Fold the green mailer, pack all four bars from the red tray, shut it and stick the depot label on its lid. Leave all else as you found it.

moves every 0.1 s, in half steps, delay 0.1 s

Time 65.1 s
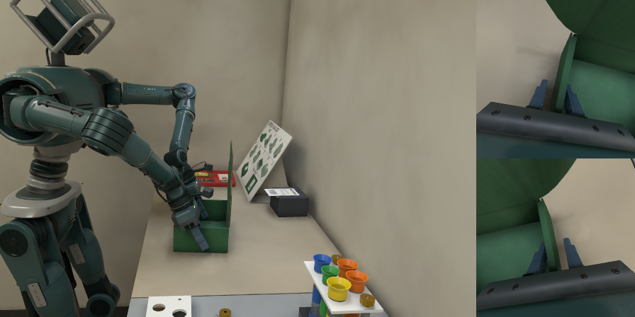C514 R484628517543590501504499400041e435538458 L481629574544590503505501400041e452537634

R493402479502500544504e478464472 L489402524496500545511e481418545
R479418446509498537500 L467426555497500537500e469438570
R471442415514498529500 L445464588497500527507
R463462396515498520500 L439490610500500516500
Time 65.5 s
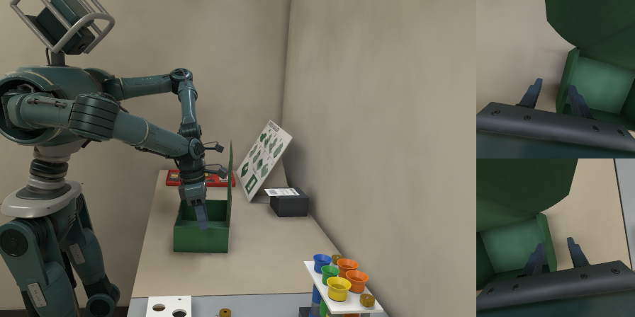C514 R481611507518598506505505400045e427532447 L475614585520598501505500400058e446524648

R462470388516498514500 L448502617499498510500
R459474386516496512500 L463510624e422526613
R466480404513496510500 L474514626500496502500e407546613
R481490448507498507500 L480516630500494500500e398542602
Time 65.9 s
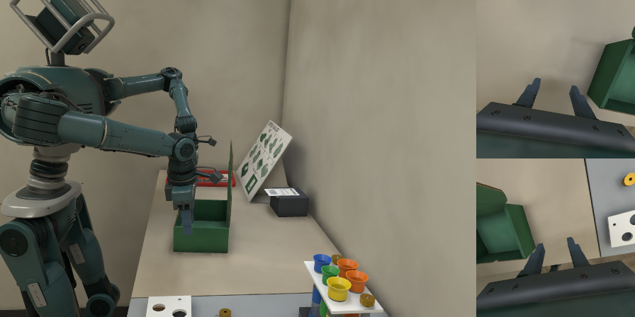C514 R473605484509598517506516402045e408532433 L467615610515599501506500400058e430529671

R496498484 L486516627500494500500e390540588
L486516629500494500500
L486516629500494500500
L486512627502494500500
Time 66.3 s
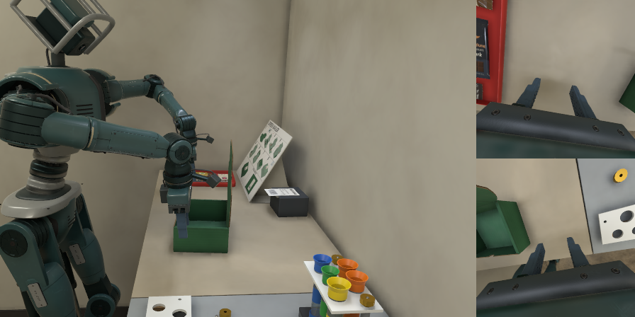C514 R472605482508598518506517402045e407533432 L463618637515599501511499401058e406536687

L486514627502494500500
L486516627
L488516625500496500500
L487514621500494500500
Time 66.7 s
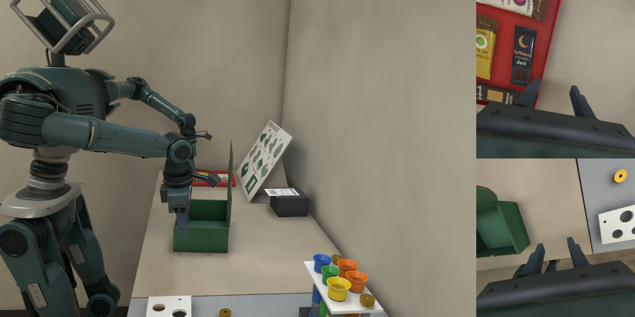C514 R472605482508598518506517402045e407533432 L460621664515599502514500401058e388539692

L489512602
L494506561
L499502524
hold
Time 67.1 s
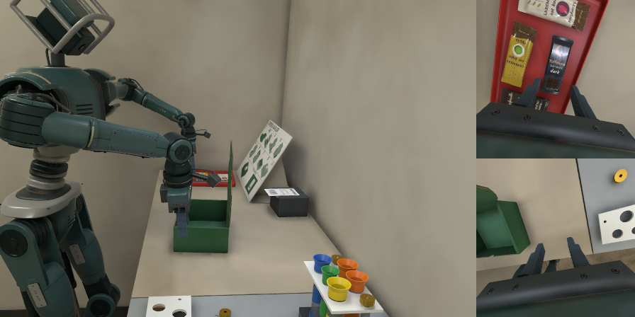C514 R472605482508598517506517402045e407533432 L458623678515599502516500401058e382540693

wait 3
L500500500
L498500500
L496500501
hold
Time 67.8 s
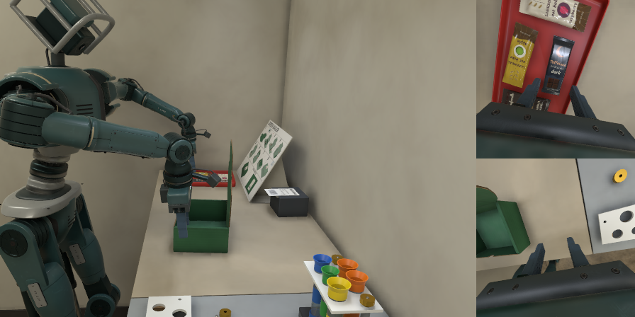C514 R472605482508598517506517402045e407533432 L458623679515599503516500401058e382540693

R500500498
L500500500
L502502500
L519524506
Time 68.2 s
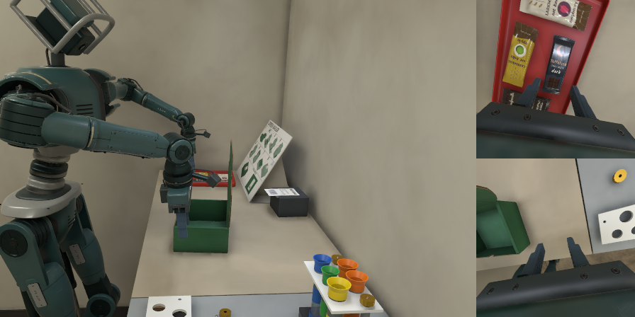C514 R472605482508598517506517402045e407533432 L458623679515599503516500401058e382540693

L537554509500504500500
L535566508
L521556503500502500497
R498500500 L506534501500500500497
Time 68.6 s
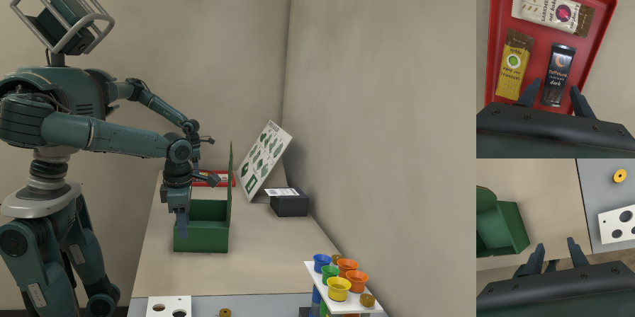C514 R473605482508598517506517402045e407533432 L464633680514599502514500401058e393540691

L502512500500500500497
L500502500
L500500500500500500497
hold
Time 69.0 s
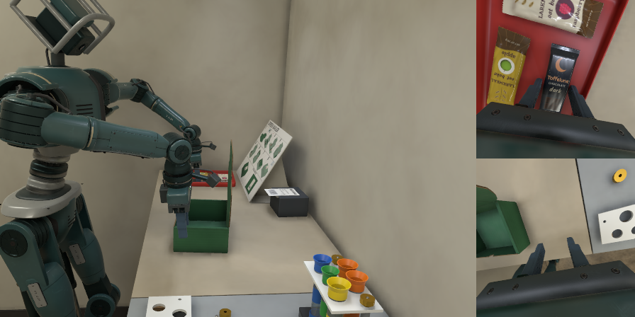C514 R472605482508598517506517402045e407533432 L464636680514599502514500401053e394540691

L500500500500500500497
hold
L500500500500500500497
hold
L500500500500500500497
L500500500500500500497
L500500500500500500497
L500500500500500500497
L500500500500500500497
L500496500500500500497
L485458494500500500497
L468412484500500500497
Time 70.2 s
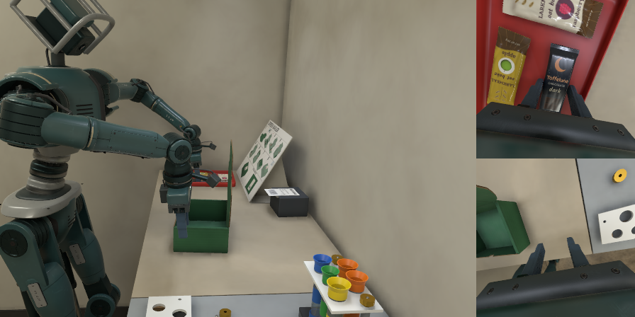C514 R472605482508598517506517402045e407533432 L463633680514599502514500401048e392540691

L469406449500502500497
L486434409500504500497
L505466378500504502497
L513482367500504502497e573488489
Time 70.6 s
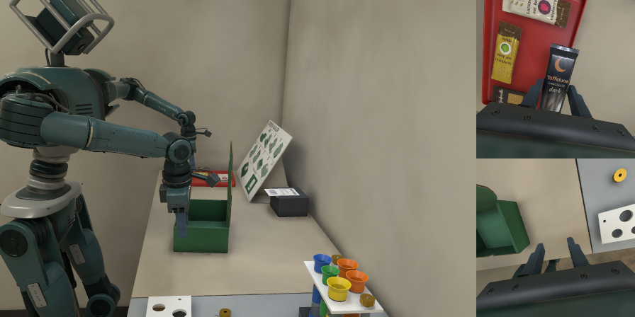C514 R472605482508598517506517402045e407533432 L459619667515599502513500401048e385540693

L515488365500504500497e593484482
L517490367500506500497e599482469
L517490367500506500497e610486458
L517490367498504500497e608490448
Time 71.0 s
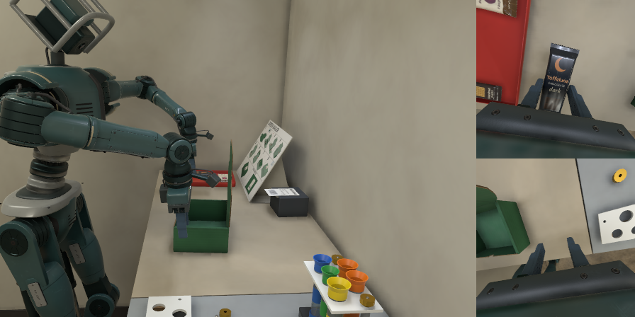C514 R472605482508598517506517402045e407532432 L464616635515599502509501400048e408536686

L515490367498504500497e609492436
L516488369500504502497e607490424
L516488371500504500497e600490417
L517490379500504500497
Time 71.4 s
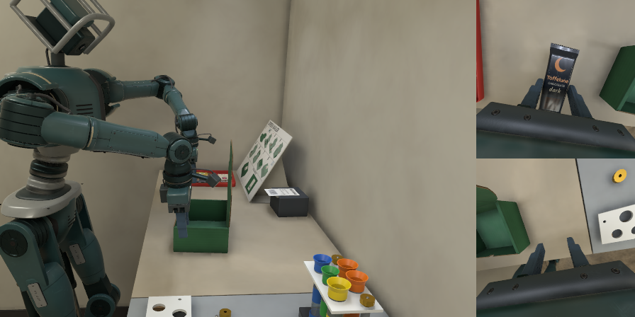C514 R472605482508598517506517402045e407533432 L467614611514599502506501400048e426534676

L511494414498504500500
L505498457
L503496490
hold
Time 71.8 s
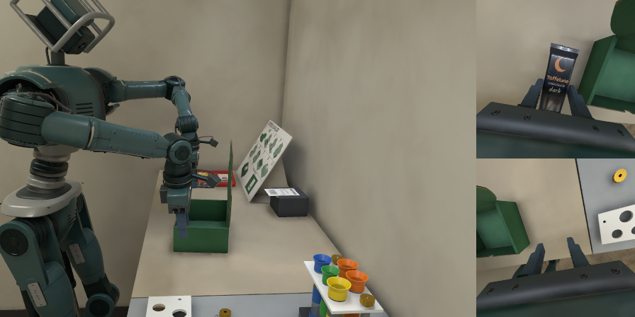C514 R472605482508598517506517402045e407532432 L469613595514599501504500400048e438534662

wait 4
L500500502
hold
hold
L513500444
